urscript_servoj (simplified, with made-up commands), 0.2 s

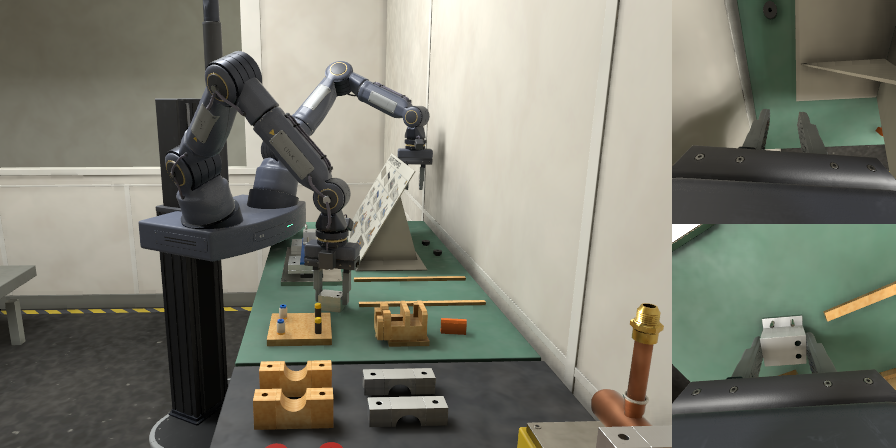R joints 12 47 2 93 -33 41 -85, 502 -270 25, 0 0 -100, 98 19 0, 50. L joints 60 30 50 95 -46 67 -63, 434 416 162, 0 0 -100, -93 -38 0, 35. Torso joints 582. Base. Camera 1017 -1212 449, -46 86 -24, 88 47 0
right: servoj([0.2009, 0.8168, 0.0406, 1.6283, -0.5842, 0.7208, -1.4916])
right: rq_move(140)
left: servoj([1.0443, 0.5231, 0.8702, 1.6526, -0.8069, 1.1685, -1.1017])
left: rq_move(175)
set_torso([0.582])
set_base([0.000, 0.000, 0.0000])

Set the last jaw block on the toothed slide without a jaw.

right: servoj([0.1991, 0.8050, 0.0442, 1.6294, -0.5805, 0.7328, -1.4942])
right: rq_move(163)
set_base([0.000, 0.000, -0.0002])
